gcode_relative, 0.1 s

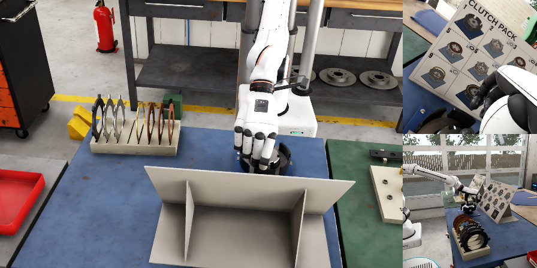R 664 -86 82, 22 -2 -98, 97 -13 22, 25, tips 24 32 154, 24 96 156, 9 62 105, -14 57 93, -30 56 84. Base. Camera 1537 -221 850, -79 -3 -61, -4 100 1

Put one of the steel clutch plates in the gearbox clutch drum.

G91 G1 X-0.3 Y-0.3 Z0.8 A0.0 B0.0 C0.0 S23.8
M100 (thumb) 0.4 1.1 0.4
